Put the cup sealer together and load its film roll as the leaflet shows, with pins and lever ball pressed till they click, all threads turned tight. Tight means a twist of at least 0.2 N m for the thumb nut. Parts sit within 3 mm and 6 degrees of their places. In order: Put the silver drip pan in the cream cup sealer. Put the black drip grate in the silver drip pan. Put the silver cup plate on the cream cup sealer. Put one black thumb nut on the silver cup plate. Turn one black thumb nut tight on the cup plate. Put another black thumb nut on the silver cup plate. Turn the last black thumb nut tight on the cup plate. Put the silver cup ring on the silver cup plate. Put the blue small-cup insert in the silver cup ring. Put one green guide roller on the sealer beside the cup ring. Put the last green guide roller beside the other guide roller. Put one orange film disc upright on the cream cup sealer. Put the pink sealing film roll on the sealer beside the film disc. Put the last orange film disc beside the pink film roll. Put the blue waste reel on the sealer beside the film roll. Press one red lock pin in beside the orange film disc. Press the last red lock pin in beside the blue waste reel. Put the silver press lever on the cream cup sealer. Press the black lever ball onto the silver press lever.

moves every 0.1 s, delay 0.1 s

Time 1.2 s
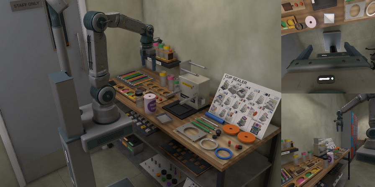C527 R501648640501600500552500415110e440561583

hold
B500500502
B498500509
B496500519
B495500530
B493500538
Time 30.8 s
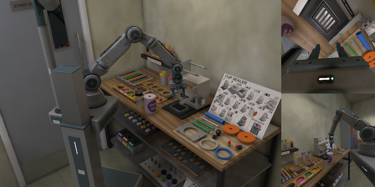C527 R551715653508600502599493486055e483597646

R503535448508534499500
R504535448508533498500e518520466
R503533452507530498500
R503529458506526499500
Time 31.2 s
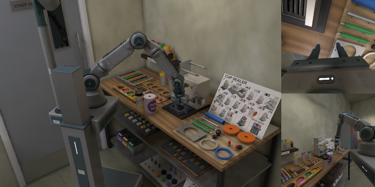C527 R553729632512599510580496440055e490603632

R502521469505518499500
R502513478503511499500
R501505490501505499500
R500501497500502500500
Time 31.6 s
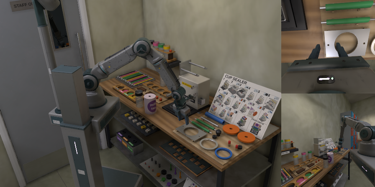C527 R554738617517598513560500420055e494610621

hold
R500500500
hold
R500504500
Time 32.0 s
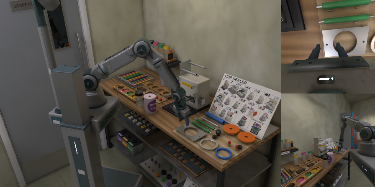C527 R554739617517598512558500419055e494610621

R500509500
R500515499
R500517499
R499516499
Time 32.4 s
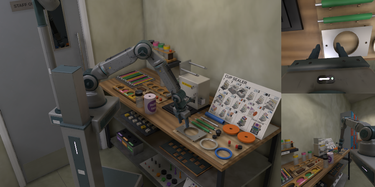C527 R554743617517598512558500419055e496612620

R499512500
R500506501
R500502501
hold
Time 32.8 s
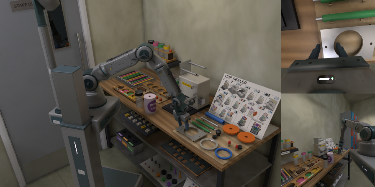C527 R554747617517598512558500419055e497616619

R500500500500500500472
hold
hold
hold
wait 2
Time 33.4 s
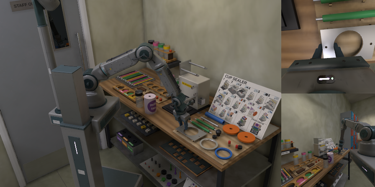C527 R554747617517598512558500419039e498616619

R500493500
R499487501
R497481504
R492477511
R486470521
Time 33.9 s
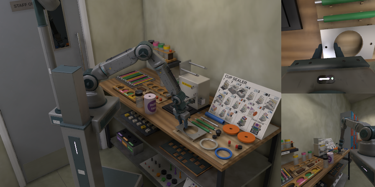C527 R553743617516598513558501419039e496613619

R481464530
R478460537
R478460541
R481462546
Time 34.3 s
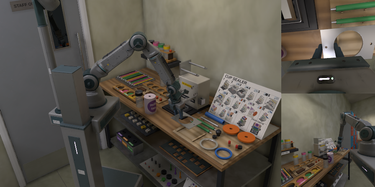C527 R546730629517598513558501418039e488600627

R485467551
R492474557
R498481560
R504487562
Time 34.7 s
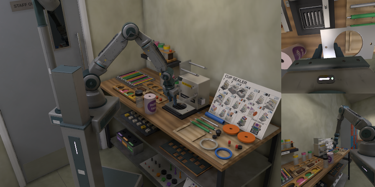C527 R539716649516598513558501419039e477589642

R507492561e490508545
R508495559e492512543
R507497555e494513537
R506499544e496512527
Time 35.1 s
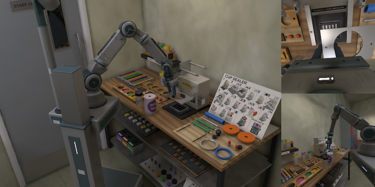C527 R541713675516598513558502419039e472592660

R504501532e498510520
R502504517e501508512
R501507506e503507506
Re502504503
